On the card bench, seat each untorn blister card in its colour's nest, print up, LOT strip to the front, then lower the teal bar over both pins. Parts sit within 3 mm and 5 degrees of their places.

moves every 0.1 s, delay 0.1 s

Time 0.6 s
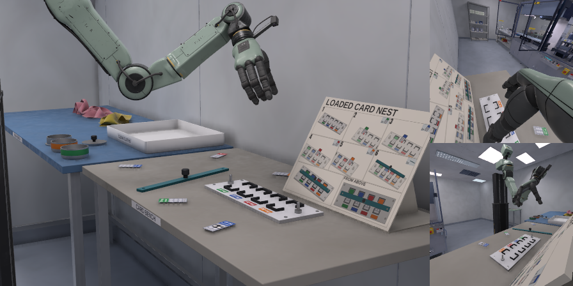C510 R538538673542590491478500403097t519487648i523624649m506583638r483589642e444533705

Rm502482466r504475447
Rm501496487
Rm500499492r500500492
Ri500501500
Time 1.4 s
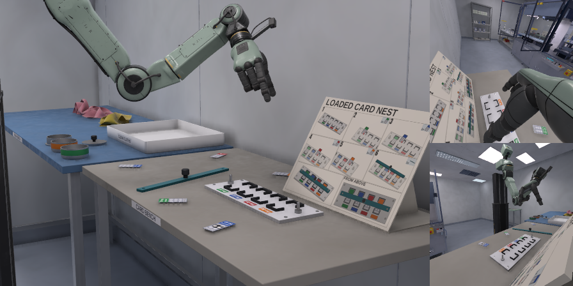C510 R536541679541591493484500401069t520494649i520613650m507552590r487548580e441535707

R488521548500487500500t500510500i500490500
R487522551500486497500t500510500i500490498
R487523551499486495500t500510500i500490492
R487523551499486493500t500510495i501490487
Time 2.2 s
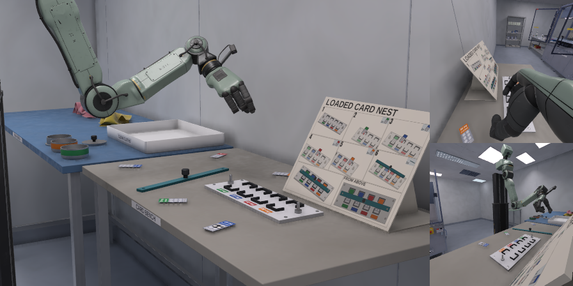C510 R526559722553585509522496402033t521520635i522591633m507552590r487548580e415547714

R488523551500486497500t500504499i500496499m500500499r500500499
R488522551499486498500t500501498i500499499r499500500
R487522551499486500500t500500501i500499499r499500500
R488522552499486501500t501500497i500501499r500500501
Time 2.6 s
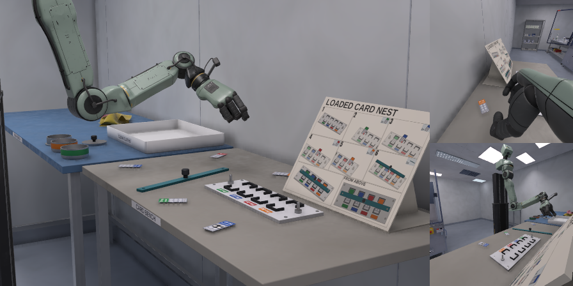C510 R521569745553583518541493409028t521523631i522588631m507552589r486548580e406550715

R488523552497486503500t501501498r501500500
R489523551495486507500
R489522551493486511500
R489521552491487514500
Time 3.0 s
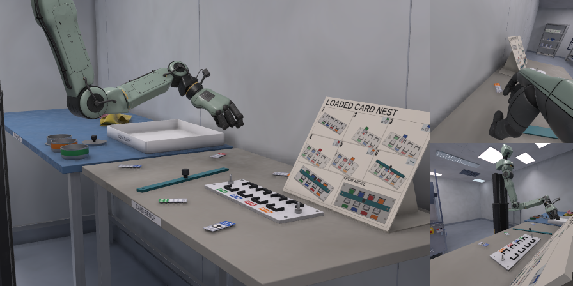C510 R515579768542588522560491420028t522524629i522589630m508552589r487548580e405549720

R489521552489486516500
R489521552487486518500
R490519548488487516500
R491517544490488513500
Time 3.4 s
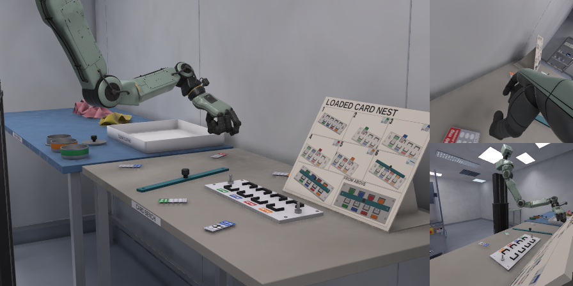C510 R509589790517598511576494435028t522524629i522589630m508552589r487548580e414543734

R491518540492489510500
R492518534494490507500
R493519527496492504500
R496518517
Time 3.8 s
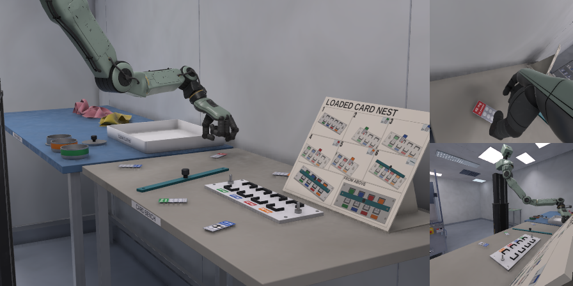C510 R504599807502600499586498450028t522524629i522589630m507552589r487548580e422531752

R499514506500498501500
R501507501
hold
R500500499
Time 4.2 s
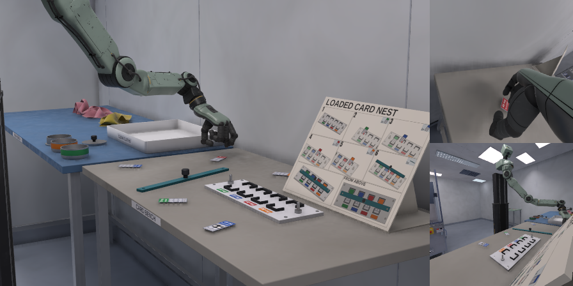C510 R503603809501600499587498451028t522524629i522589630m508552589r487548580e423529754

hold
hold
R500501492
R500501483500499500500
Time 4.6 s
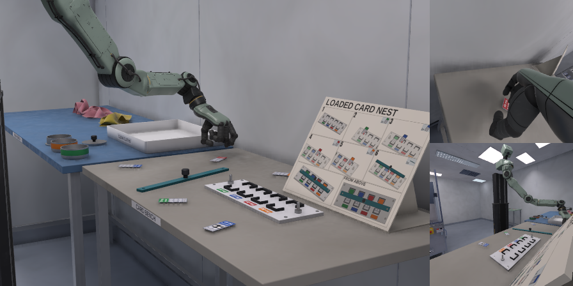C510 R503603809501600499587499451028t522524629i522589630m508552589r487548580e423530753

R500502471500497499500
R499502465500496499500
R499503471500497500500
R500503483
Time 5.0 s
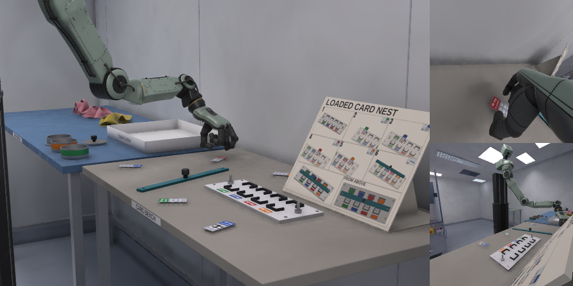C510 R503604796502600499589498455028t522524629i522589630m508552589r487548580e418538743

R500502493
hold
R500500500500500500500
hold
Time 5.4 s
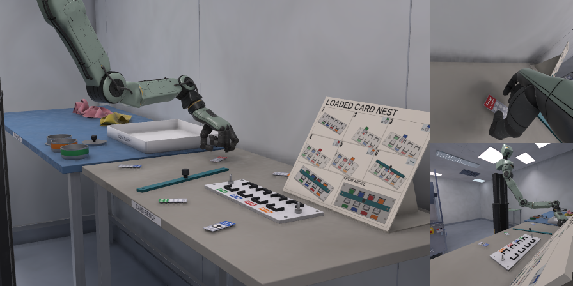C510 R503604794502600499590498456028t522524629i522589630m507552589r487548580e416540739

R500500499
R500503499
R500505498
R500506498
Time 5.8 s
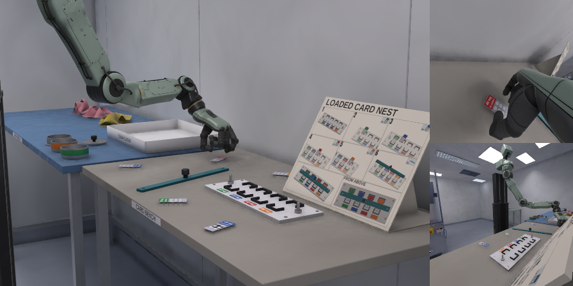C510 R503605793502600499590498456028t522524629i522589630m508552589r487548580e416540739

R500505499
R500505499
R500505499
R500506499
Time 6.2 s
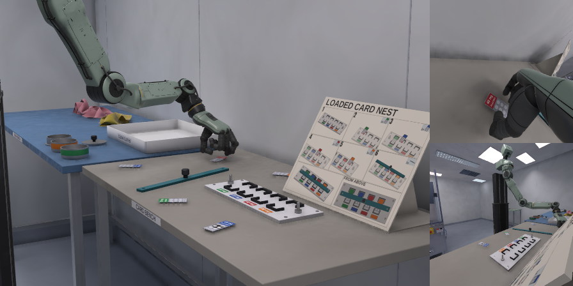C510 R503607793502600499590498456028t522524629i522589630m507552589r487548580e416540739

R500506500
R500505500
R500505500
R499506499
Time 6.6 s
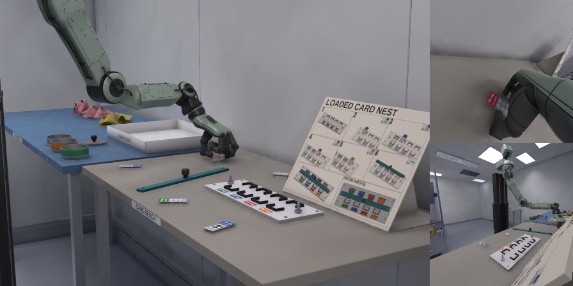C510 R503610792502600499590498456028t522524629i522589630m508552589r487548580e417540739

R500505500
R500503500
hold
hold
R500499500
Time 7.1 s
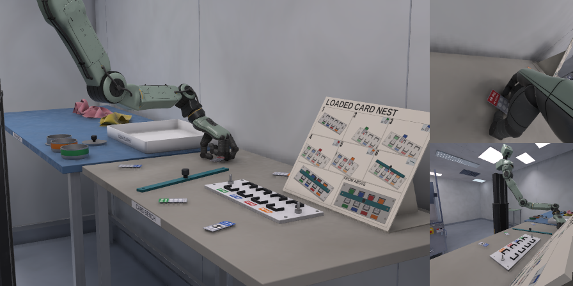C510 R503612792502600499590498456028t522524629i522589630m508552589r487548580e417540739

hold
R500499500
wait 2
R500499500
R500497500
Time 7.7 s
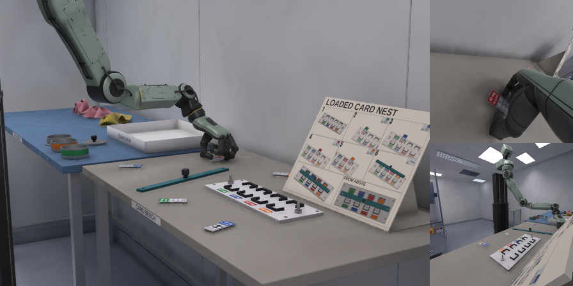C510 R503611792502600499590498456028t522524629i522589630m508552589r487548580e417540739

R500495500
R500491500
R500488500
R500490500
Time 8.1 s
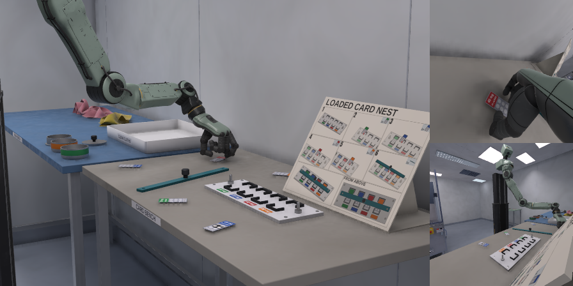C510 R503608792502600499590498456028t522524629i522589630m507552589r487548580e416540738

R500493499
hold
R500499500
hold
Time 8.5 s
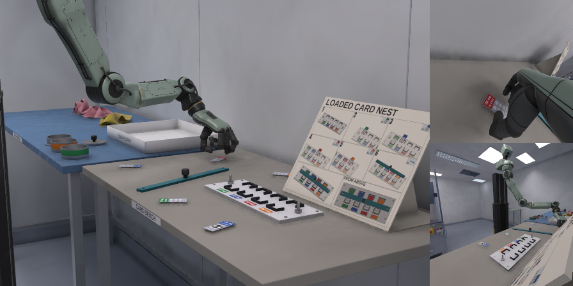C510 R503606792502600499590498456028t522524629i522589630m508552589r487548580e416540738

hold
R500492500
R500485500
R500486500
R500492500
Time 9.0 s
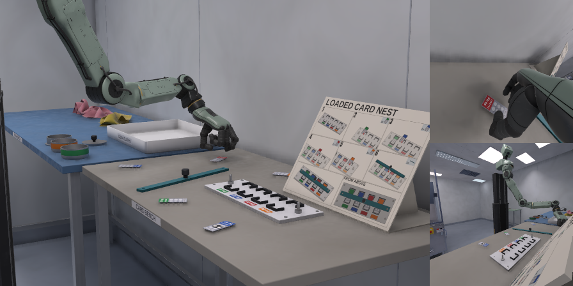C510 R503602792502600499590498456028t522524629i522589630m508552589r487548580e416541738

R500501500
R500508500
R500507500
hold
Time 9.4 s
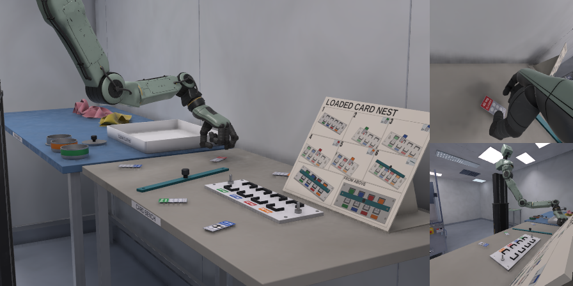C510 R503603792501600499590498456028t522524629i522589630m508552589r487548580e416541738

hold
hold
R500502500
R500505500
R499506500
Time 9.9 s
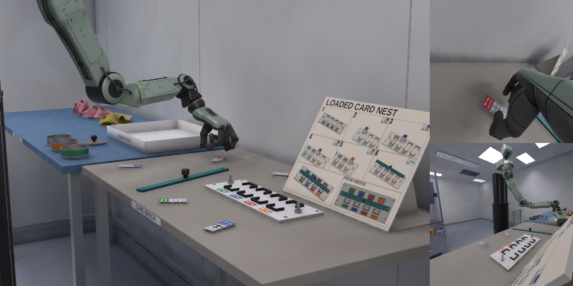C510 R503603792502600499590498456028t522524629i522589630m507552589r487548580e416540738

R499505500
R499505500
R500505500
R500506500
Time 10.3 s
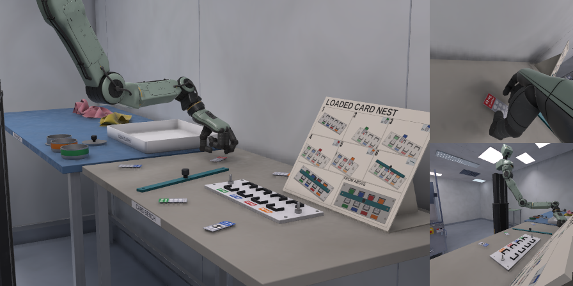C510 R503606792502600499590498456028t522524629i522589630m508552589r487548580e416540738

R500506500
R500505500
R500505500
R500505500
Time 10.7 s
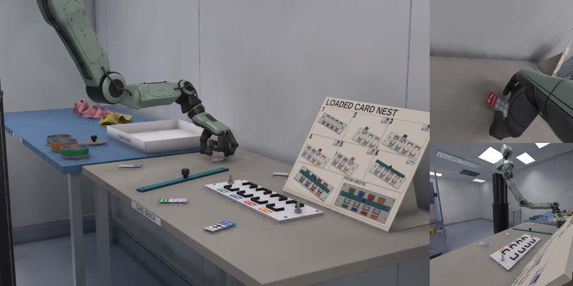C510 R503608793502600499590498456028t522524629i522589630m508552589r487548580e416540739

R500505500
R500506500
R500506500
R500504500
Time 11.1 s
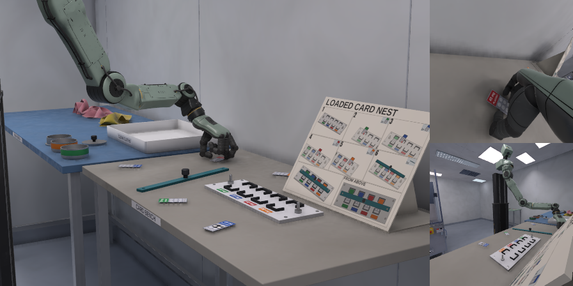C510 R503611792502600499590498456028t522524629i522589630m507552589r487548580e416540739

hold
hold
hold
R500501500
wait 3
R500499500
Rt500499500
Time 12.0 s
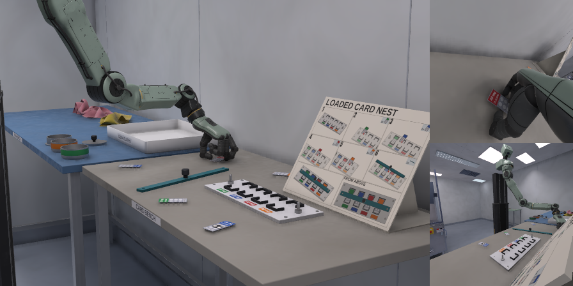C510 R503612793502600499590498456028t522524629i522589630m508552589r487548580e416540739

hold
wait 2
R500497500
R500494500
R500491499
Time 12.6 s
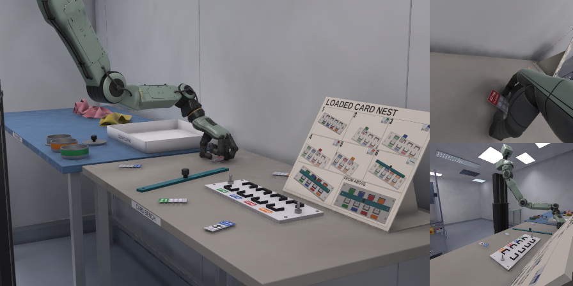C510 R503611793502600499590498456029t522523629i522589630m507552589r487548580e416540739

R500488499
R500490500
R500494500
R500497500
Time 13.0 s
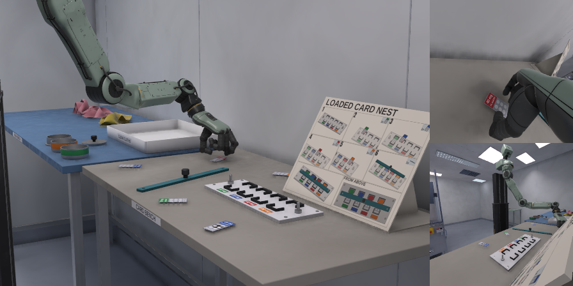C510 R503607792502600499590498456029t522523629i522589630m508552589r487548580e416540738

hold
hold
R500492500
R500485500
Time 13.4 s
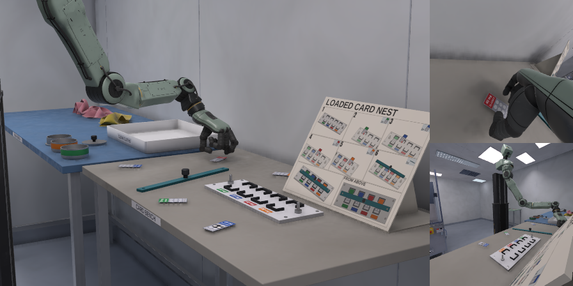C510 R503606792502600499590498456029t522523629i522589630m508552589r487548580e416540738

R499485500500501500500
R499491500
R500500500
R501508500
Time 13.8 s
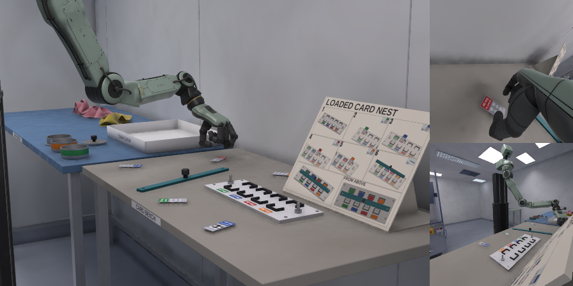C510 R503600793502600500589498455029t522523629i522589630m507552589r487548580e416541738

R500507499
R500502500
hold
hold
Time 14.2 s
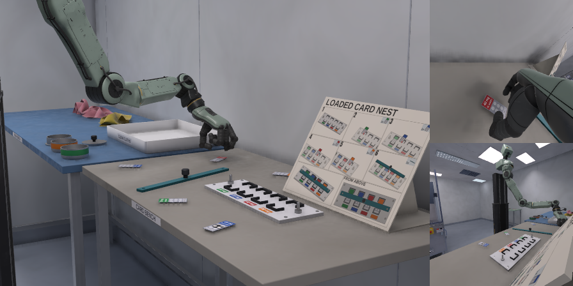C510 R503603792502600499589498455029t522523629i522589630m507552589r487548580e416541738

hold
R500503500
R500505499
R500505499
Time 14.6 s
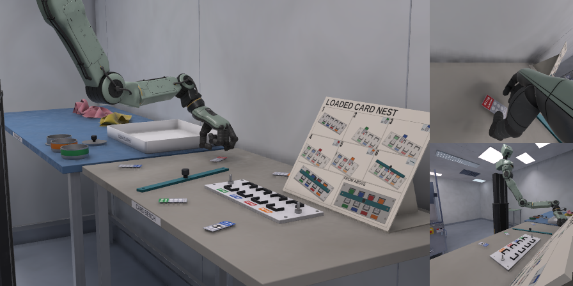C510 R503603793502600499589498455029t522523629i522589630m508552589r487548580e416540738

R500505500
R500506500
R500506500
R500505500
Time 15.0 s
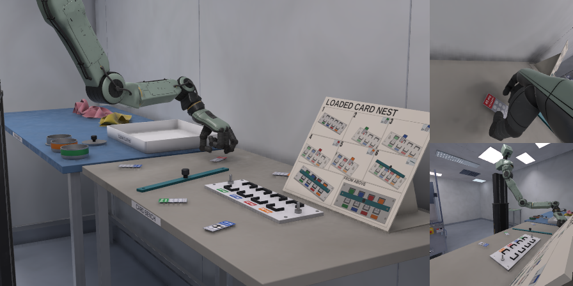C510 R503606792502600499589498455029t522523629i522589630m507552589r487548580e416540738

R500505500
R500506500
R500506500
R500505500
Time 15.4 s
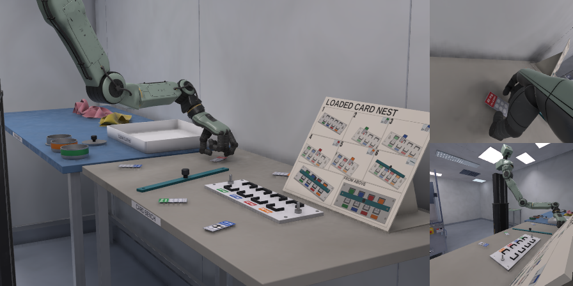C510 R503609792502600499589498455029t522523629i522589630m507552589r487548580e416540739

R500505500
R500505500
R500505500
R500504500
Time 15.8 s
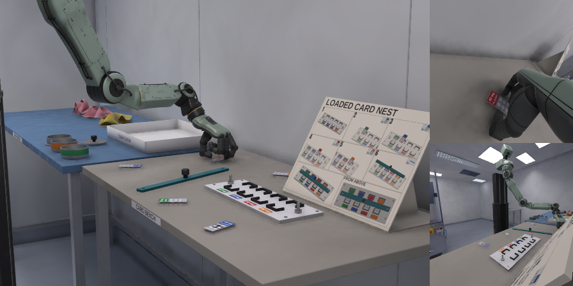C510 R503611792502600499589498455029t522523629i522589630m507552589r487548580e416540739

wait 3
R500501500
hold
hold
R500501499t500503500i500497500
R499501499t500505500i500495500
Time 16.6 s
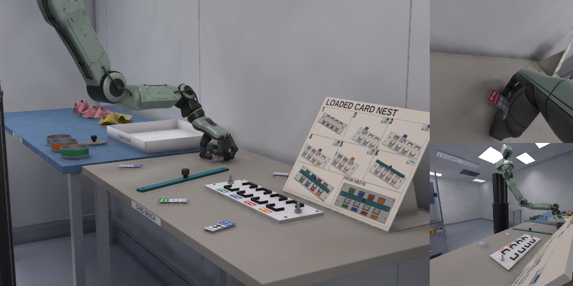C510 R503612792502600499589498455029t522523628i522589630m508552589r487548580e416540739

R499501499
Rt500504500i500496500
Rt500503500i500496500
Rt500503500i500496500
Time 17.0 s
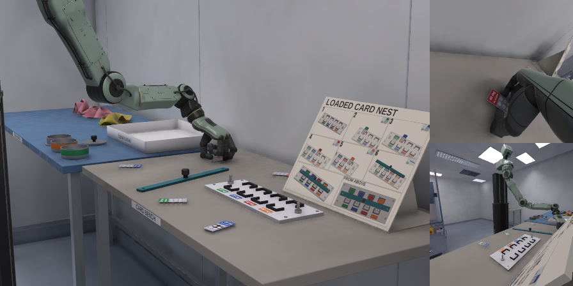C510 R503612792502600499589498455021t522528628i523583630m508552589r487548580e416540739

Rt500503501i500496501
Rt500501501i500500501
Rt500500499i500499500r500500499
Rt500501499i500497499m501500496r500500496
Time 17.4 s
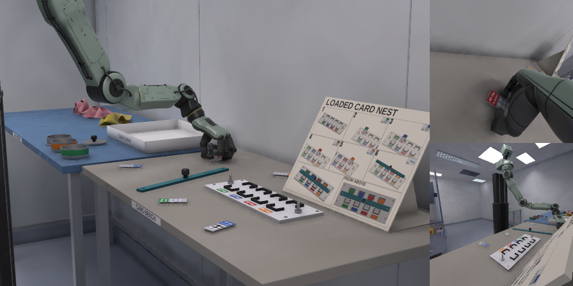C510 R503612792502600499589498455017t522530629i523581630m508552589r487548579e416540739

hold
Rt500503499i500496499m500500496r500500496
Rt500503499m500500496r500500497
Rm500500496r500500497
